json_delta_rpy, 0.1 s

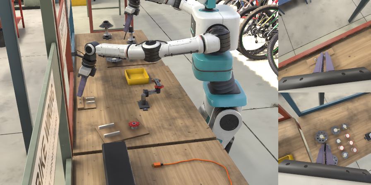R 527 -443 215, 32 -13 -94, -35 -94 2, 4. L 726 173 49, 33 -4 -94, -10 -99 0, 8. Base. Camera 346 1775 799, 4 -91 -42, -100 -4 -2

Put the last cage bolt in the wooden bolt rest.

{"right": {"grip": 0.00}, "left": {"grip": 0.00}}
